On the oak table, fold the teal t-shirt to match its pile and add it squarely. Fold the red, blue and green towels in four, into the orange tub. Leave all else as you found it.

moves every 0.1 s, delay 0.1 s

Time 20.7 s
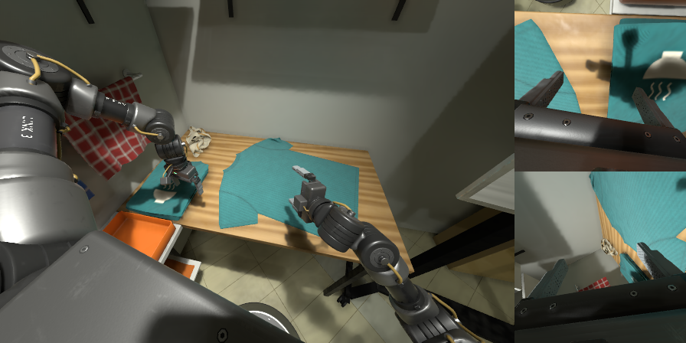C545 R535612346479539590485589457110e594631252 L428641366500600500408500540110e391529340 E523546

R594545483478557541500e482516473
R580543476481552537500
R565539472485546531500
R551536470487540527500
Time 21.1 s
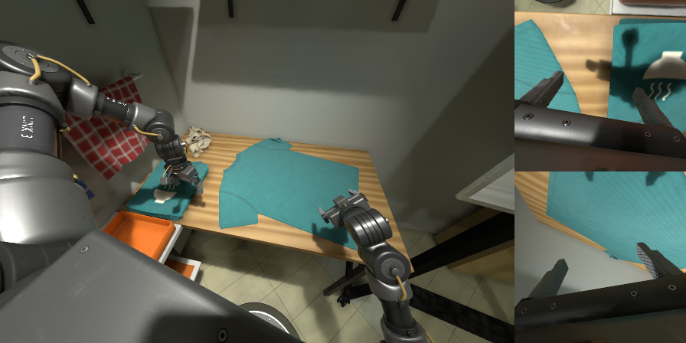C545 R573631340514566574413544478110e582641239 L428642366500600500408500539110e392529341 E523546

R539532471488535523500e491504493
R528529473489530520500e487504495
R520523477491524516500
R514518481493518512500
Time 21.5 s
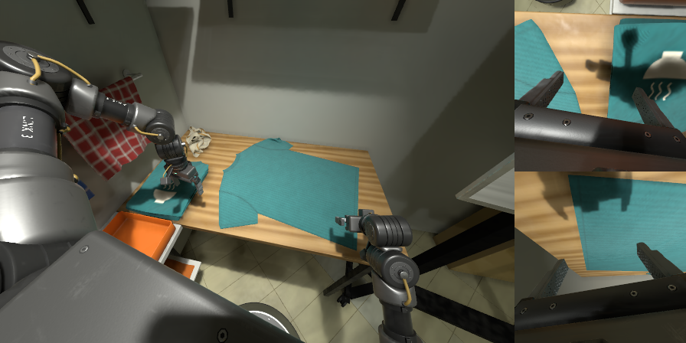C545 R589645328520582553403510520110e577643235 L428641366500600500408500540110e391529341 E523546

R509512486496512508500
R505506492498507504500
R502502497
hold
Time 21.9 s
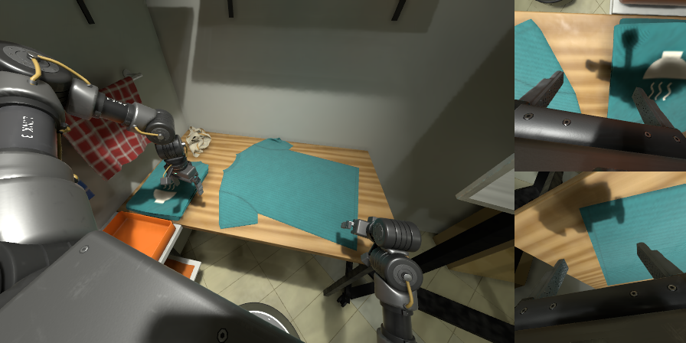C545 R593650322518588544407500538110e574644233 L428642366500600500408500540110e392529341 E523546

hold
B500500498
R500500500 B500500490
B500500475
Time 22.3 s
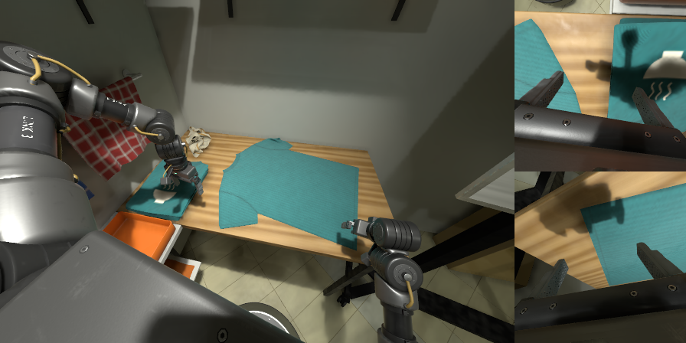C545 R593650322518588544408500538110e575644233 L428642366500600500408500540110e391529340 E523546

L502499500 B500500459
R502501499 B500500446
L503499500 B500500437
R502500499 B500500431
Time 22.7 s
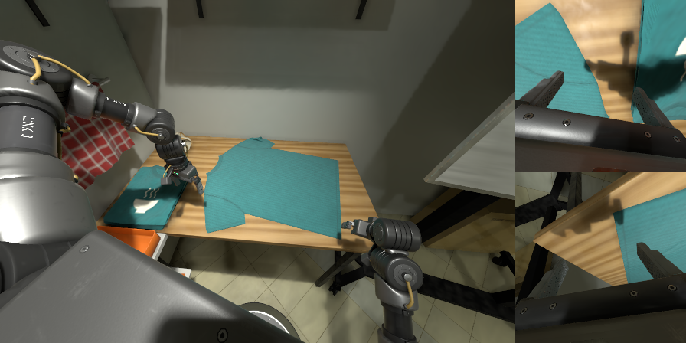C545 R594650322518588544408500538110e575644235 L429642366500600500408500540110e389529338 E523546

L501500500 B500500431
B500500433
B500500440
B500500449
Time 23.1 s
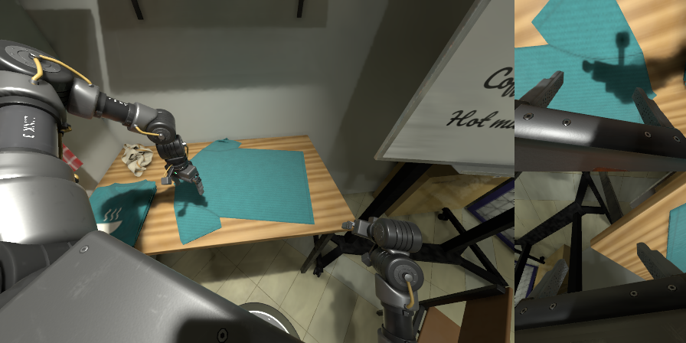C545 R594650322518588544408500538110e574644235 L429642366500600500408500540110e389529338 E523546

B500500463
R499499500 L498499499 B500500479
R498499500
R497499501 L497500499
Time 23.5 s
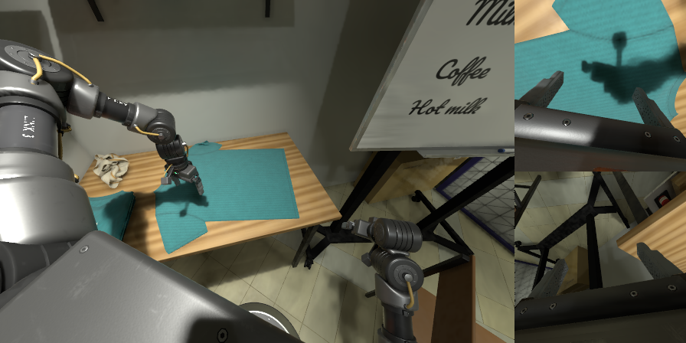C545 R593650322518588544408500538110e574644233 L428641366500600500408500539110e391529341 E523546

hold
hold
hold
hold
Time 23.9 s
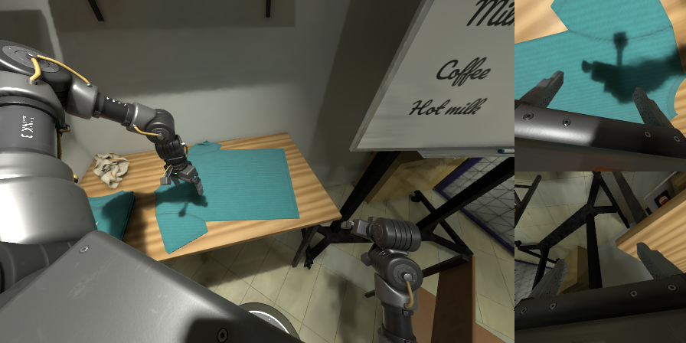C545 R593650322518588544408500538110e575644233 L428641365500600500408500540110e392529341 E523546

hold
hold
L499500500
L498500500501500500500
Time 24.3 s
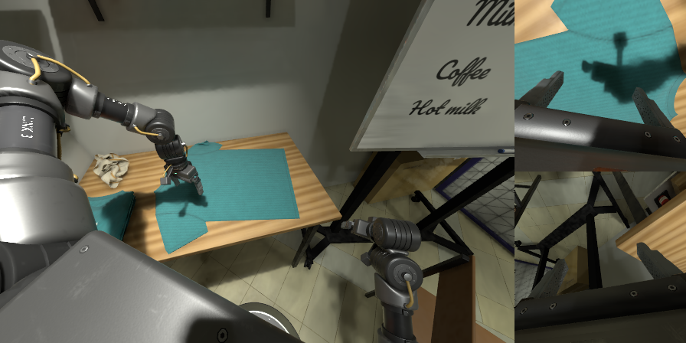C545 R593650322518588544408500538110e575644233 L428641365500600500408500540110e392529341 E523546

L494500500502500500500
L490501500503500500500
L486501501504499500500
L483502501506499500500
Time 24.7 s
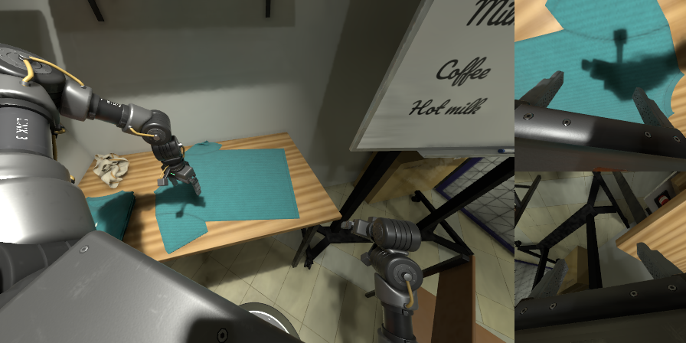C545 R593650322518588544408500538110e575644233 L425642366500600503408499539110e389529339 E523546

L481502500507499501500e475511484
L479503499508499501500e474513482
L478503498509500500500e470514477
L477504498509500500500e470516475
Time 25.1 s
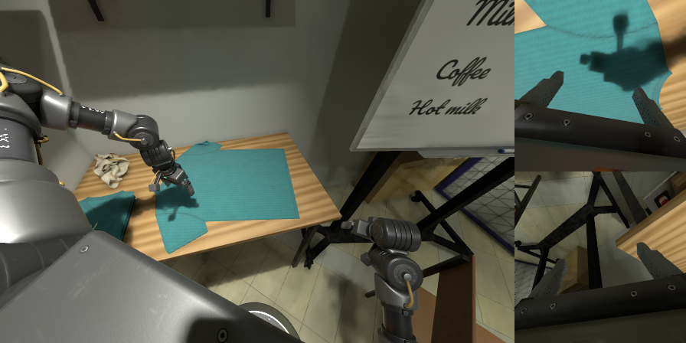C545 R593650322518588544408500538110e575644233 L418643366499599513408495538110e380533333 E523546

L479505497510500500500e470521473
L481506498511500500500
L486505500512501499500
L490505503512501497500
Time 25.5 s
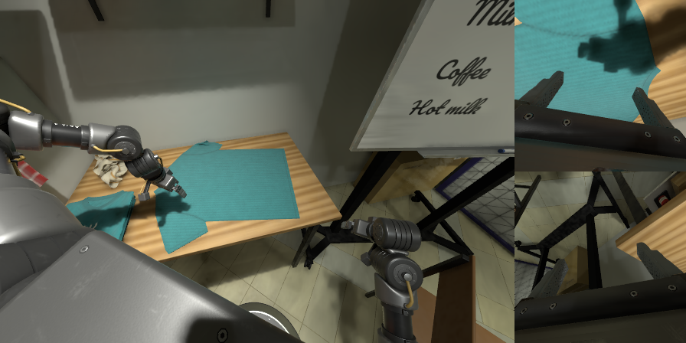C545 R593650322518588544408500538110e575644233 L409645365500596527408490537110e368540322 E523546

L495504506513502496500
L499503510515503496500
L504502515516503495500e484550461
L509501519516503495500e489554463
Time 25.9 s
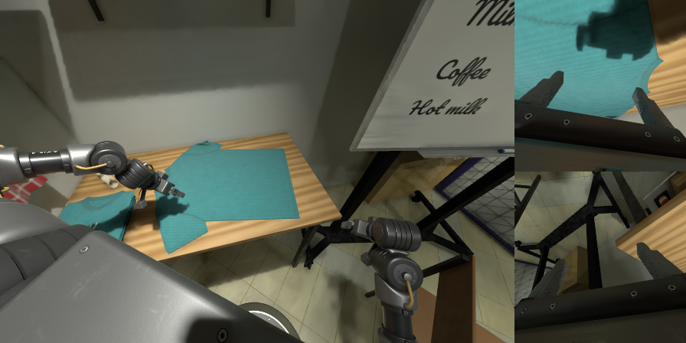C545 R593650322518588544408500538110e575644233 L408646368507589544408488538110e357556307 E523546

L512500522516502495500e496559466
L516499523517502495500e504565467
L518499523517501496500e511567470
L521499523516500497500e519569473
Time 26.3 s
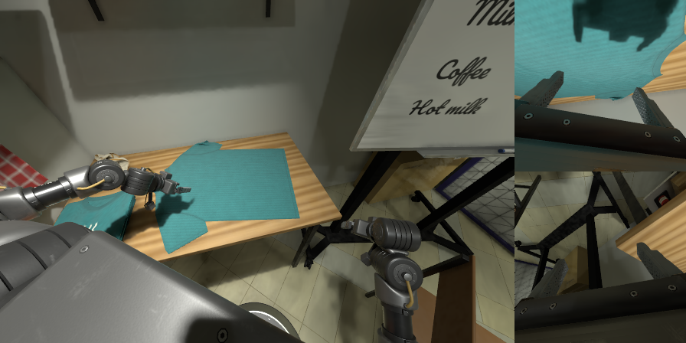C545 R593650322518588544408500538110e575644233 L413646377514577562409486538110e355578294 E523546

L524499522515500498500e529570478
L527499521513499498500e536568483
L531499521512499498500e544566488
L536498520510499498500e551562493
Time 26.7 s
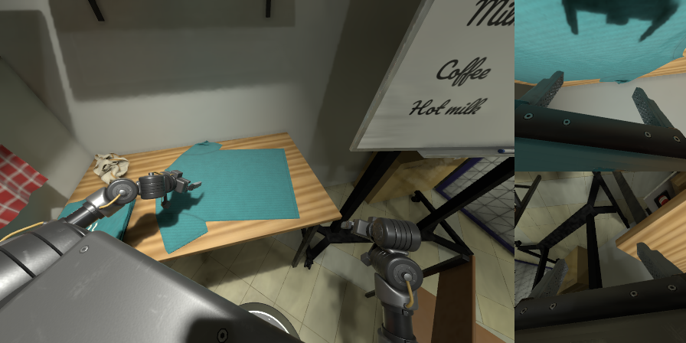C545 R593650322518588544408500538110e575644233 L423646385516563576408482535110e365605285 E523546

L541497518508500499500e558556497
L543496517507500499500e561549500
L546494516506500499500e565544504
L545493515503499500500e567537507
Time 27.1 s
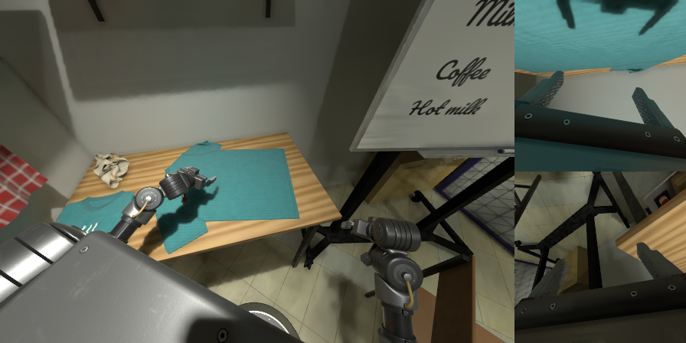C545 R593650322518588544408500538110e575644233 L439645393517555582408480532110e387628284 E523546

L543492513e569530510
L538493511497497501500e568522511
L533495507493496501500e567516512
L528497501489496501500e564509513
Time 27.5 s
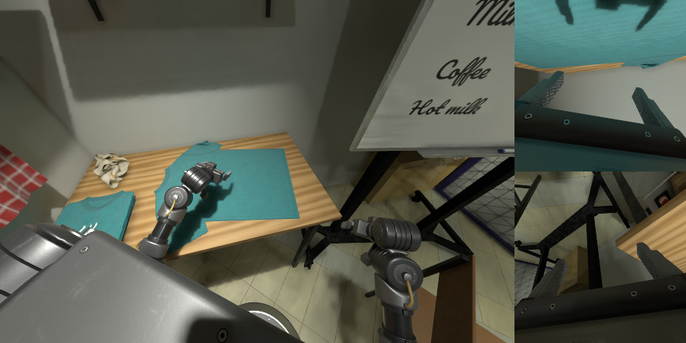C545 R593650322518588544408500538110e575644233 L456642398514556582407479530110e414641287 E523546

L524501496486497501500e558505513
L523503491484498500500e551501513
L521504487483500499500e542497512
L520504485484501498500e534495510
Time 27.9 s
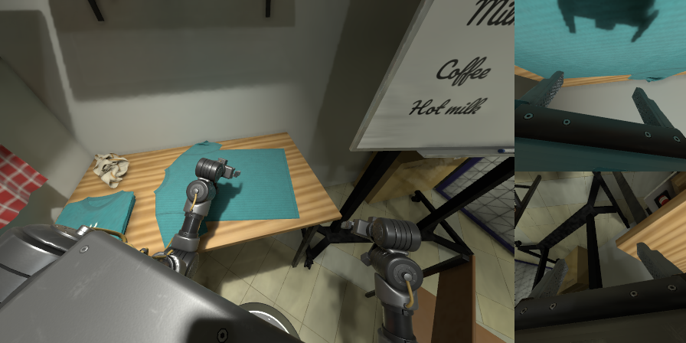C545 R593650322518588544408500538110e575644233 L466643396512571570406485531110e439643292 E523546

L517503485486502498500e528495509
L516502485487503498500e525495507
L515501486489503498500e521495506
L514500489491503498500e516495505
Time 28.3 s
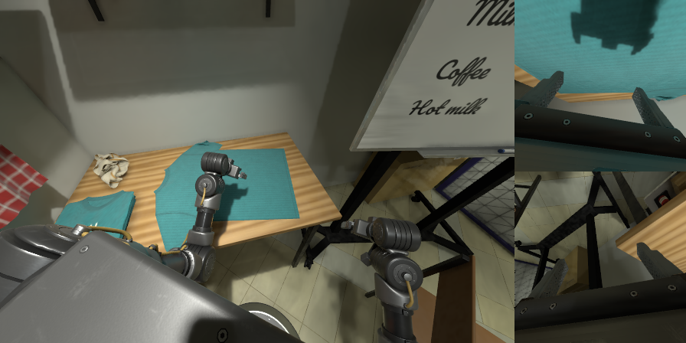C545 R593650322518588544408500538110e575644233 L473644389516582554407494536110e452641295 E523546

L511500491493503498500e512497504
L507499494495502498500e509498503
L504500496e505499501
hold
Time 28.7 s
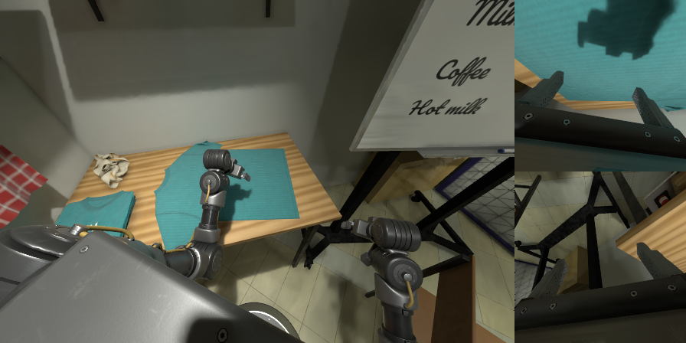C545 R593650322518588544408500538110e575644233 L477644386520586546408500540110e457640297 E523546

hold
hold
B500500502
B500500512
B500500527
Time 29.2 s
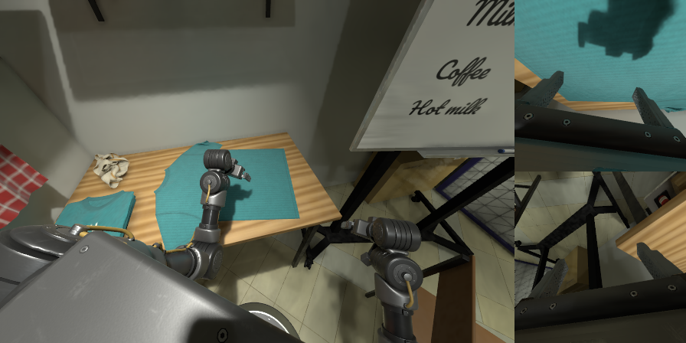C545 R593650322518588544408500538110e575644233 L477644386520587546408500539110e458640297 E523546

L498500500 B500500541
R498499501 L497500500 B500500554
B500500563
R499500501 B500500569
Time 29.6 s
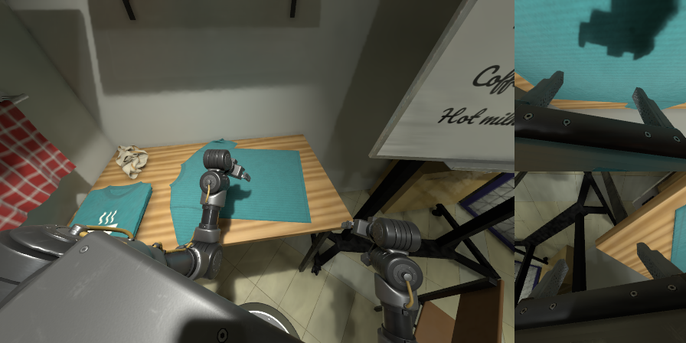C545 R593650322518588544408500538110e575644233 L477644386520587546408500539110e458640297 E523546

L499500500 B500500570
B500500568
B500500562
B500500553
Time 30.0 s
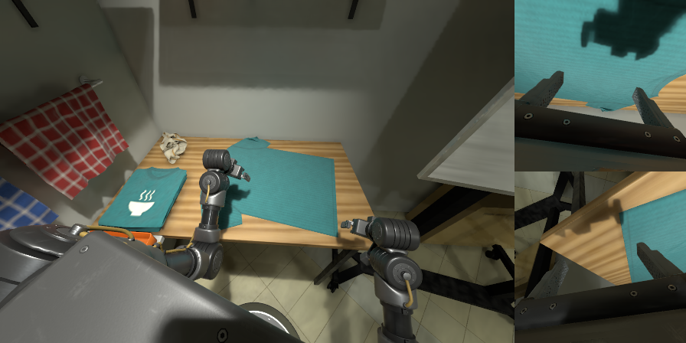C545 R593650322518588544408500538110e575644233 L477644386520587546408500540110e458640296 E523546

L501499499 B500500540
R501500499 B500500526
L502499500
R502500498 L502500500
